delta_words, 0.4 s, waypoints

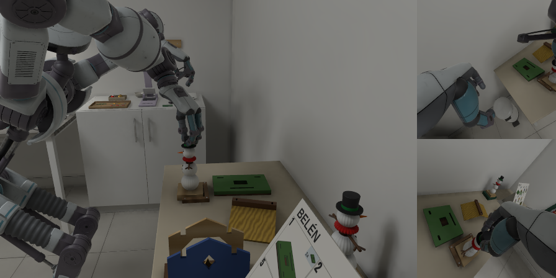R -66 322 931, 1 100 1, 59 0 -81, 21, tips 22 37 153, 34 78 154, 9 79 154. L -125 199 1232, 0 100 1, -100 0 -1, 41, tips 22 -16 147, 22 -101 148, 9 -54 93. Base. Camera 522, 0 33 94, 100 1 0

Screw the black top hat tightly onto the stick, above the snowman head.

R down 2 tipnear 1 cw 40 tipleft 1 close 15t503518495i498490497m500493497 L near 1 tipaway 0 close 1t500500500i500500500m500500500 B500500500
